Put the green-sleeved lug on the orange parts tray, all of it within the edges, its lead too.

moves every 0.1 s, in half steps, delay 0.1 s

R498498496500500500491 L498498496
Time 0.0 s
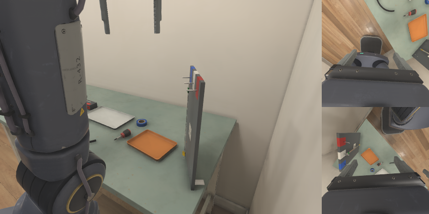C524 R485501367500600500405500469110e475475296 L403521372500600500595500531110e362477307

R504506498497494495500
R511516504492486488474
R522530509484474481500 L499500498
R532542516478464473466
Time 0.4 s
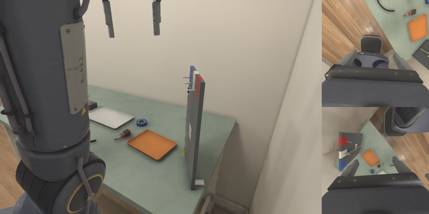C524 R487503367506600496408504462094e475475297 L402521372500600500595500531110e362477307

R537550518476458467500
R538554520477454465482
R541552521477454465500
R541550521475454465493
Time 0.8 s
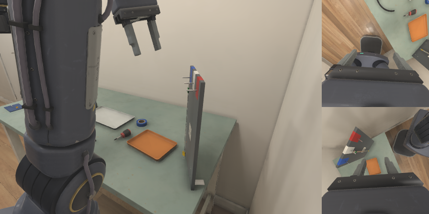C524 R495514372531594485426514435055e480475303 L403521372500600500595500531110e362478307

R540550523474454464500
R540552523474454464496
R539550526474454464500
R538546524475454465497
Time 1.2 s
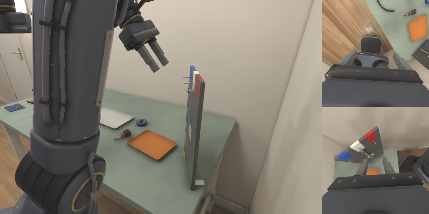C524 R504525377559579483455515412043e483476309 L403521372500600500595500531110e362478307

R536546525477454465500
R534546526478456466500
R529538524480462472500
R519528517484472479500
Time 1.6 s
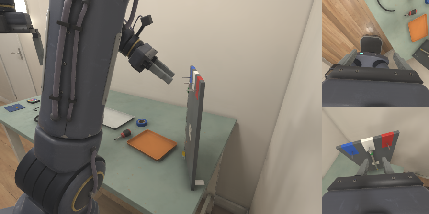C524 R511535383580560494488505401040e486477315 L403521372500600500595500531110e362477307

R511514508491484486500
R503506501
hold
hold
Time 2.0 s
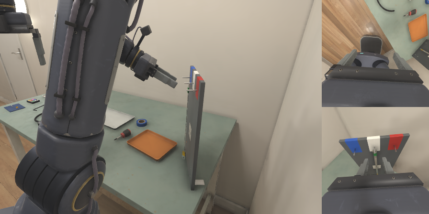C524 R514538385585553498498500400040e487477317 L403521372500600500595500531110e362477307

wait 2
R498496496
R497496495
hold
R498498496
hold
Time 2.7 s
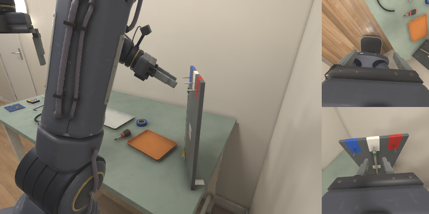C524 R513537385585553498498500400040e487477317 L403521372500600500595500531110e362477307

R499498498500500500497
R507502497
R522510496
R536520496
R543524497
R539522499500498500500
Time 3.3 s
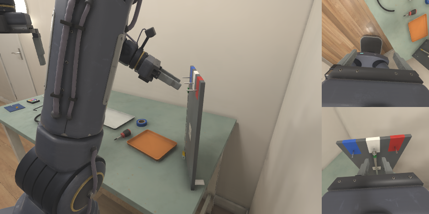C524 R518540385585553498498500400037e487477317 L403521372500600500595500531110e362477307

R535518499
R523512498
R510504498501500502497
hold
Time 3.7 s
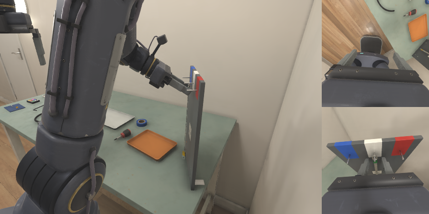C524 R525544385585553499499500400037e487477317 L403521372500600500595500531110e362477307

hold
R496498497502500499465
hold
hold
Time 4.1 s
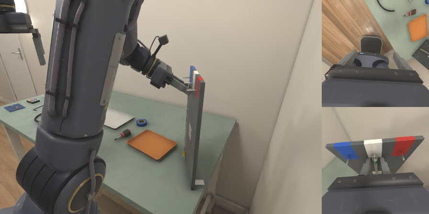C524 R525544385585553499499500400020e487477317 L403521372500600500595500531110e362477307

hold
hold
hold
R488496497
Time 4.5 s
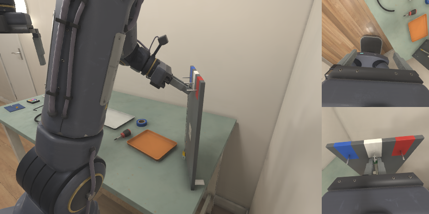C524 R525544385585553499499500400012e487477317 L403521372500600500595500531110e362477307

R474494497
R457494498
R446498499
R443500509498500501500
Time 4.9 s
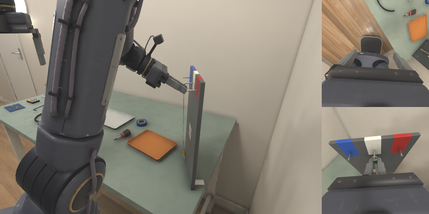C524 R521544385585553499499501400012e487477317 L403521372500600500595500531110e362477307

R448500525499500503500
R463504544499502507500
R478508557501504511500
R486508560501504511500e523528562
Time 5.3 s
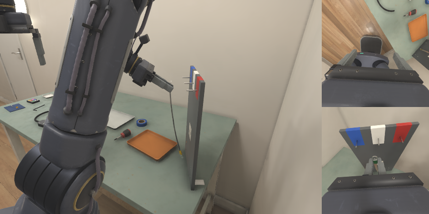C524 R510544391583555499498500400012e490480326 L403521372500600500595500531110e362477307

R488506559502502508500
R488506554502500508500
R488506550502500508500
R489504543501502506500
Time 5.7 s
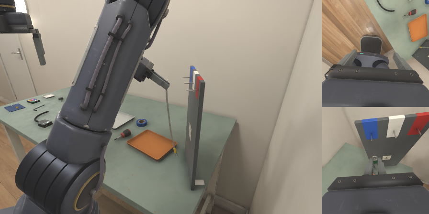C524 R508546403579561497496500400012e493485338 L403521372500600500595500531110e362478307

R493502532500502504500
R495500518
hold
hold
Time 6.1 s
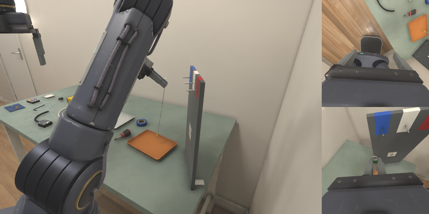C524 R506547411577564496495499400012e494489345 L403521372500600500595500531110e362478307

hold
hold
hold
hold
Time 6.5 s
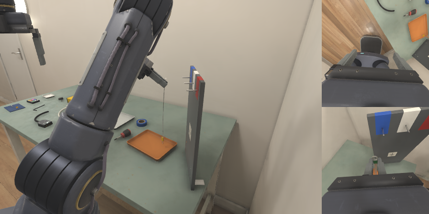C524 R506547411577564496495499400012e494489345 L403521372500600500595500531110e362478307

hold
hold
hold
hold
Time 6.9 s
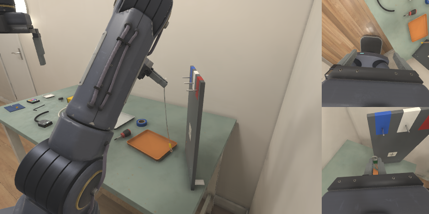C524 R506547411577564496495499400012e494489345 L403521372500600500595500531110e362478307

hold
hold
hold
hold
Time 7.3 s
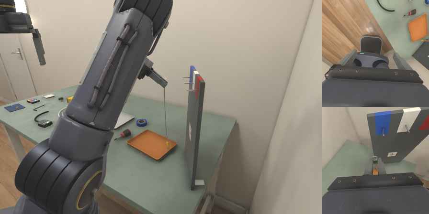C524 R506547411577564496495499400012e494489345 L403521372500600500595500531110e362478307

hold
hold
hold
hold
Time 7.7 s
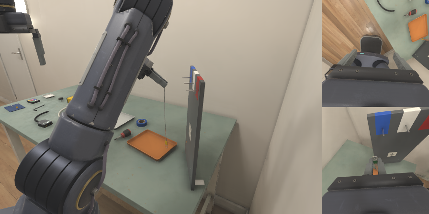C524 R506547411577564496495499400012e494489345 L403521372500600500595500531110e362478307

hold
hold
hold
hold
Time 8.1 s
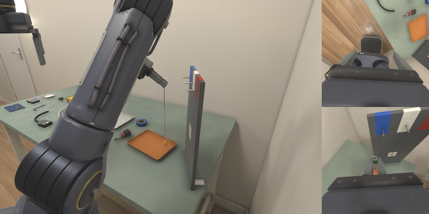C524 R506547411577564496495499400012e494489345 L403521372500600500595500531110e362478307

hold
hold
hold
hold
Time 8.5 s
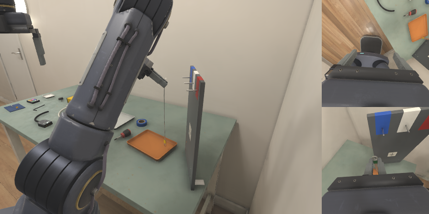C524 R506547411577564496495499400012e494489345 L403521372500600500595500531110e362478307

hold
hold
hold
R497502499
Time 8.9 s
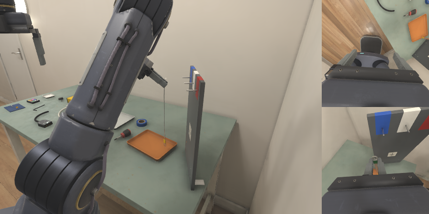C524 R506547411577564496495499400012e494489345 L403521372500600500595500531110e362478307

R494518505
R488536512
R474546530
R460546546501500502500
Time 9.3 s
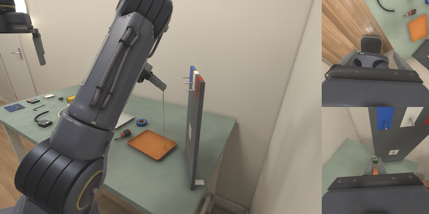C524 R505552413577564496495499400012e494490348 L403521372500600500595500531110e362478307

R451548556503500505500
R452550558502498508500e488550570
R454562557501498511500e489556567
R456570552502500514500
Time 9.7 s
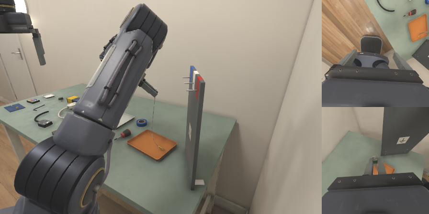C524 R495563425574567496495499400012e492499362 L403521372500600500595500531110e362477307

R453578537503500516500
R448584520502500519500
R450586497502500519500 L498498496
R449588480501500522500e511532519
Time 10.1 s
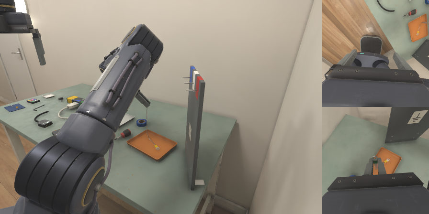C524 R486580432566575497495500400012e489509372 L403521372500600500595500531110e362477306

R459584460500500520500e521524508
R467582445500500520500e528518498
R486578438502502519500
R502576439502502519500
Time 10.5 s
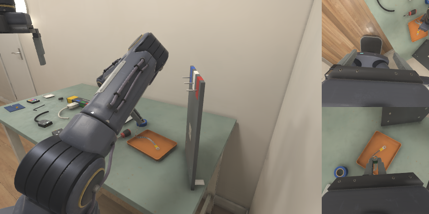C524 R478598424555584497495500400012e493514374 L403521372500600500595500531110e362477306

R522576443501502517500
R533568453501500515500
R542558463499500512500e544518481
R543544469499500507500
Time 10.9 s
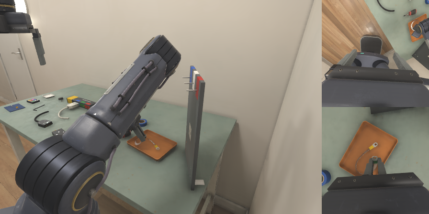C524 R483614413545589498494500400012e501516370 L403521372500600500595500531110e362477306

R539534475500500504500
R537524480
R534518482
R531512486
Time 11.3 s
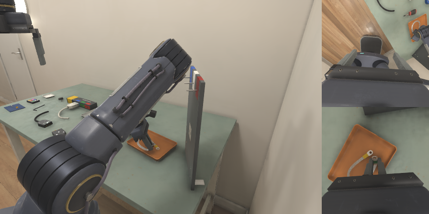C524 R491621409542591497494500400012e508518366 L403521372500600500595500531110e362477306

R519506489
hold
hold
hold
R499498498500500500514
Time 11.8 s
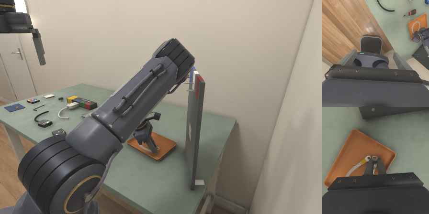C524 R495622407542591497494500400012e509517365 L403521372500600500595500531110e362477306

hold
hold
hold
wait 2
R496486497
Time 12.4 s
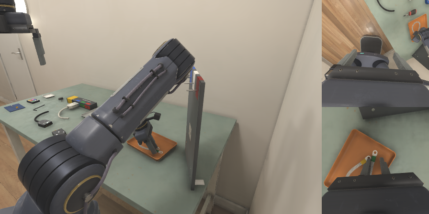C524 R495622407542591497494500400026e509517365 L403521372500600500595500531110e362477306

R490466498
R485442496500500500510
R479422492e490456474
R474410488500500500523e488450466
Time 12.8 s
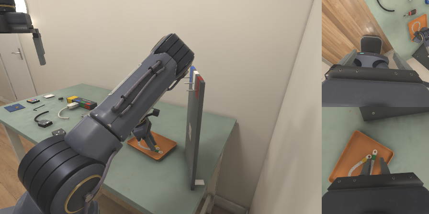C524 R493616407542591497494500400026e508513363 L403521372500600500595500531110e362477306

R471400485e484446461
R472406487500500500523
R477428489
R485456492
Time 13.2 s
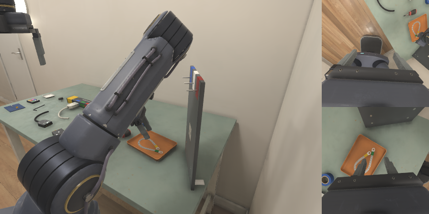C524 R488597405542591498494500400054e505502355 L403521372500600500595500531110e362477306

R494478496
hold
hold
hold
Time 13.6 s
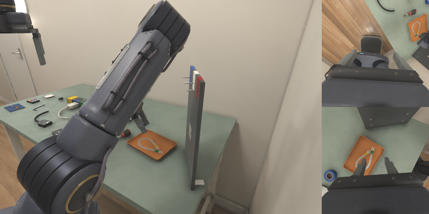C524 R486591404542591497494500400054e504499352 L403521372500600500595500531110e362477307

hold
hold
hold
hold
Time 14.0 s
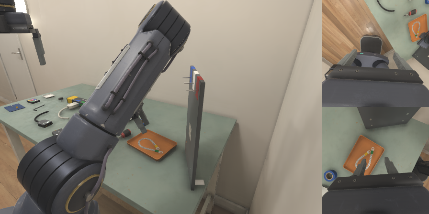C524 R486591404542591497494500400054e504499352 L403521372500600500595500531110e362477307

hold
hold
hold
hold
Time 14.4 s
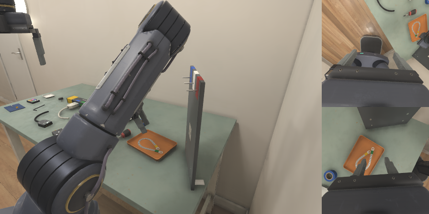C524 R486591404542591497494500400054e504499352 L403521372500600500595500531110e362477307

done
